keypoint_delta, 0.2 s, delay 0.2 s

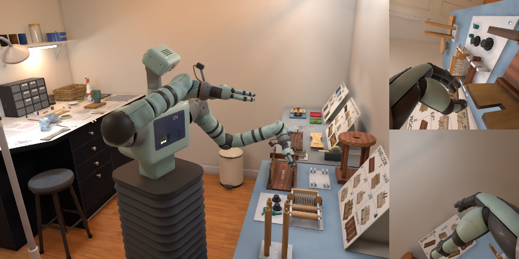R 148 235 1028, 82 22 52, 52 7 -85, 81, tips 13 -10 103, 18 89 104, 3 90 105. L 448 685 1369, 49 83 -26, 32 11 94, 23, tips 12 -22 104, 20 -57 105, 5 -57 105. Base. Camera 818, -2 33 94, 100 6 0

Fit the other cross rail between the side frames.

R500500500 L501536415502496484505494493t500500500i500500500m500500500 B500500500
